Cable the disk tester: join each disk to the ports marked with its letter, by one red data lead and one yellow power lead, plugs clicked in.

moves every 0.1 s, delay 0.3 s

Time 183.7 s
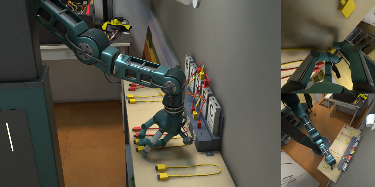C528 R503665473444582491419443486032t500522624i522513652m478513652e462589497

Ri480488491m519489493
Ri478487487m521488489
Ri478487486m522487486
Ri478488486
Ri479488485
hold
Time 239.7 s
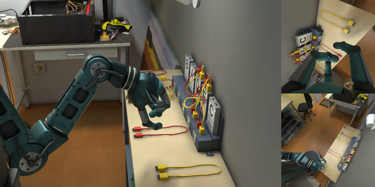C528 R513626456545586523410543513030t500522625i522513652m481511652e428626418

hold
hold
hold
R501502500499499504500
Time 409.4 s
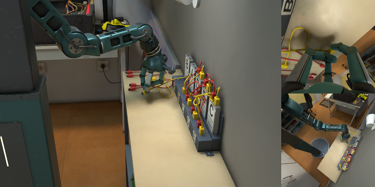C528 R507656557486599495403486479017t500515619i515509651m485509651e440596525

R520472509502506481500
R522474509502505481500
R523476509502504481500
R524476509502503481500
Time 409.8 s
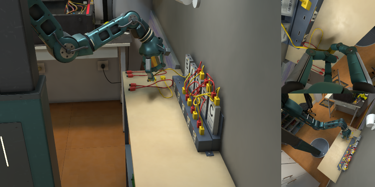C528 R513642561513599497402513488017t500515620i515509651m485509651e433600525

R525478509502503480500
R526480508502502480500
R527482508503501480500
R528483507503499480500
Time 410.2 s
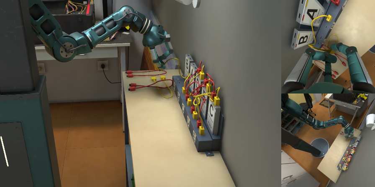C528 R523631565540592498408540495017t500515619i515509651m485509651e432600527

R527485506502498480500
R525489505502498480500
R521495505502497480500
R517499504501496482500
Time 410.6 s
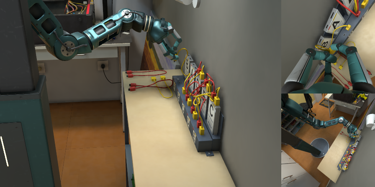C528 R536623568564576500424564498017t500515620i515509651m485509651e433599528

R511502503501496487500
R506503501501497492500
R502502500
hold
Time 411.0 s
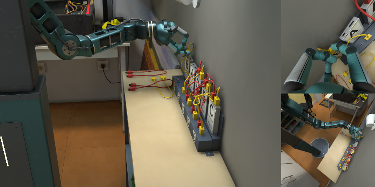C528 R545620570583556504444583496017t500515619i515509651m485509651e434598528

hold
R501500501496500500500
R501500501491499501500
R501500502489499502500
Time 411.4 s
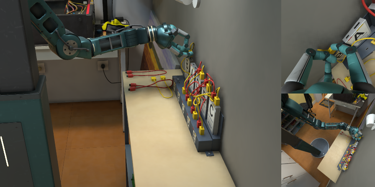C528 R547620570586550507450586495017t500515620i515509651m485509651e435598528

R501500501490500502500
R501502501494500501500
R500503501
R500503501502500501500
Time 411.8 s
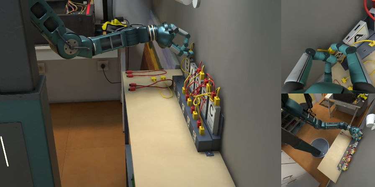C528 R547621571585552503449585486017t500515619i515509651m485509651e435597529

R501502501506500501500
R501502499511500501500
R501503497513500501500
R501505497
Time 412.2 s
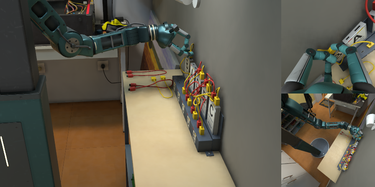C528 R547622571585553500447583482017t500515620i515509651m485509651e436597530

R501506499501500500500
R500508500498500500500
R501510500497500501500
R502511500
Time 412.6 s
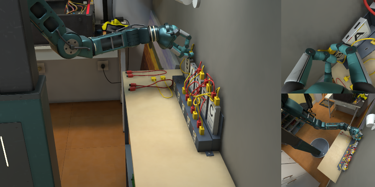C528 R548622570584553508447585494017t500515619i515508651m484509651e436597528

R503513500
hold
R502513500
R499513499
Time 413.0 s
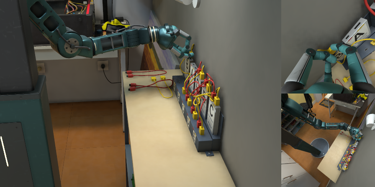C528 R548622571585553506448585492016t500515620i514508651m485509651e437597529

R497513499
hold
hold
R502513500
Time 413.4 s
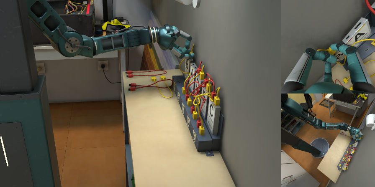C528 R548623571585553507448585492016t500515619i514508651m485509651e437596529

R504513500
hold
hold
R500513499
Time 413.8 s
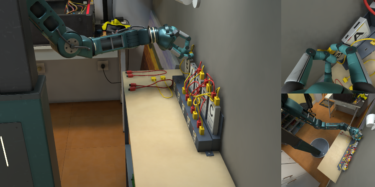C528 R548623571585553507448585492016t500515620i514508651m485509651e437597529

R499512499
R499510499
R499507499
R500503500
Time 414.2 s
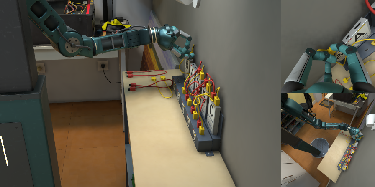C528 R548623571585553507448585492016t500515619i514508651m485509651e437596529

R500501500
hold
R500501499
hold
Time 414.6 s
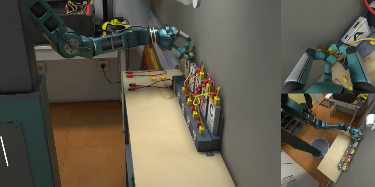C528 R548623571584554506447584492016t500515620i515508651m485509651e436597529

hold
Ri496498497m504498497
Ri512507499m490506500
Ri511506498m488507499
Ri511506497m487507499
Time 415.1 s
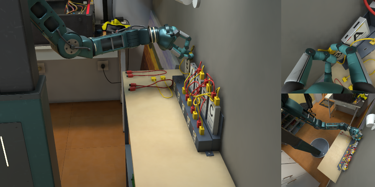C528 R548623571584554506447584492017t500515620i515508651m484509651e436597529

Ri503502501m496502501
Ri497498503m503498502
R500500501m505497503
Ri495497502
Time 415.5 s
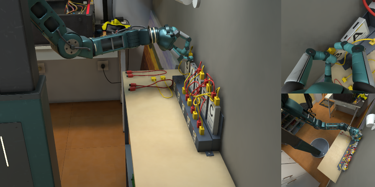C528 R548623570584554506446584492033t500515619i525515648m474515650e436597529

Rm502499501
Rm501499500
hold
hold
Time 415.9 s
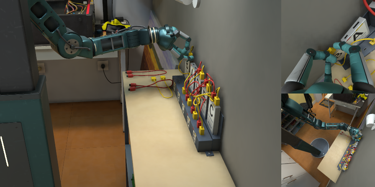C528 R548623570584554506447584492026t500515620i521512652m479512652e436597529

R498499500
R496499500501500500500
R492499499504502501500
R489498499508505501500
R486498499511509502500
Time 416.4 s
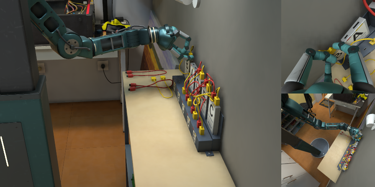C528 R547623570584554506447584492025t500515619i520512652m480512652e436597528

R485499498514511503500
R485501499515511503500
R485503499516511503500
R485503499516511503500
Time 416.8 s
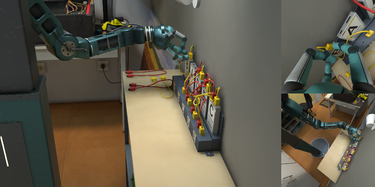C528 R543623570583555506445583507025t500515620i520512652m480512652e433599528

R485503499515512503500
R485504500515512503500
R485505500515512503500
R485506499515511503500
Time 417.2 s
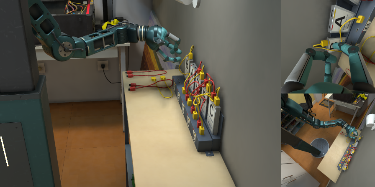C528 R536624569582557506445576535025t500515619i520512652m480512652e429600529

R485505499515511503500
R485506500515511503500
R486506500515512503500
R486507500515512503500
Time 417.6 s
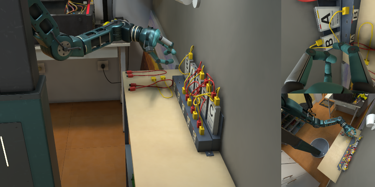C528 R530626569581559505450563560025t500515620i520512652m480512652e427600531

R486506500516511503500
R485507500515511504500
R486507501515511504500
R486508501515512503500
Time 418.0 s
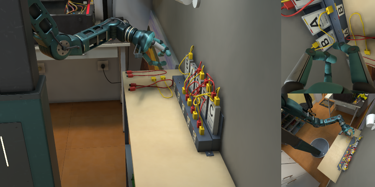C528 R524628569579561505460545580025t500515619i520512652m480512652e426600532

R486508501515512503500
R486508501515511504500
R486508501516511504500
R486509500515512503500
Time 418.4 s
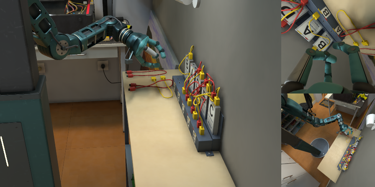C528 R517632570578563506473524593025t500515620i520512652m480512652e425600533

R486509500515512503500
R486509501515511504500
R487509501515511504500
R487509501515511503500
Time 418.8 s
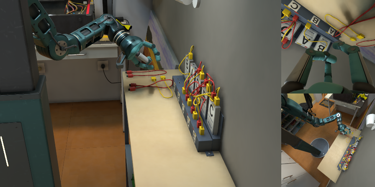C528 R511635570576564507489501599025t500515619i520512652m480512652e423601533

R486509501515512503500
R486510501515512504500
R487510502515511504500
R488510501515511504500
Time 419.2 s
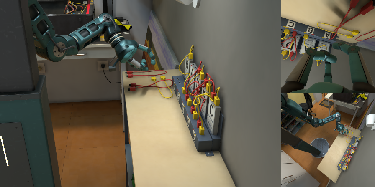C528 R506639571575566510506479598025t500515620i520512652m480512652e422602532

R487510501515512504500
R487510501515512503500
R488511502515511503500
R488511501515511504500
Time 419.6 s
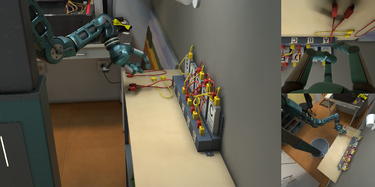C528 R500644571573567512524459588025t500515619i520512652m480512652e420603530

R488510501515512504500
R489511501514512505500
R489512502513513506500
R490512502513513506500
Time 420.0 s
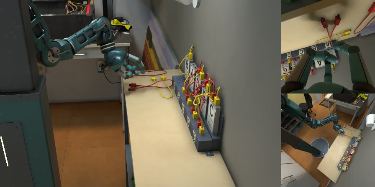C528 R495648572572568514540443571025t500515620i520512652m480512652e418604527

R491512502513513506500
R492512501512513507500
R493511501512513507500
R495510502512513507500
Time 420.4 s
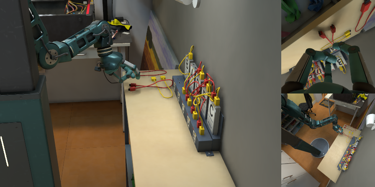C528 R490653573570570514556434550025t500515619i520512652m480512652e417605524

R497508501512513507500
R499505501509509505500
R500503500505505503500
R500501500502502502500
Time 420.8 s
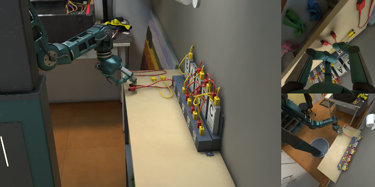C528 R487658573565575513571434526025t500515620i520512652m480512652e417606523

hold
R500500501500500500500
hold
R500501500
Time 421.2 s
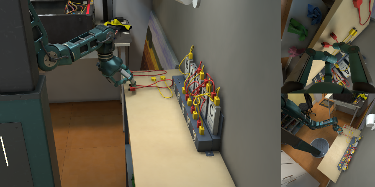C528 R487659573563577514575436516025t500515619i520512652m480512652e417606522

R499506500
R499511499
R499512500
R500510500
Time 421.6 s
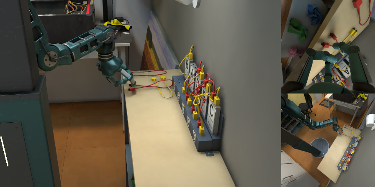C528 R487659574563576514575435516025t500515620i520512652m480512652e417606522

R500507500
R500504500
R500502500
hold
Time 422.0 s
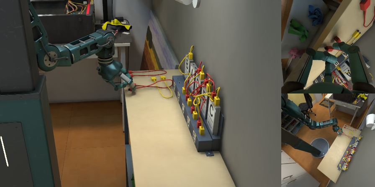C528 R487664574563576514575435516025t500515619i520512652m480512652e417606522

hold
hold
Ri491495500m509495500
Ri479488489m521488489
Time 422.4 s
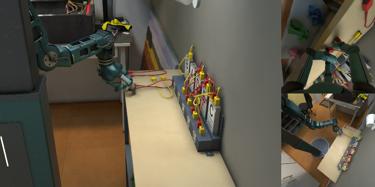C528 R487665574563576514575435516025t500515620i520512652m480512652e417606522

Ri478488488m522487488
Ri479488485m521488485
Ri479488484m521488484
hold
Rm521488485
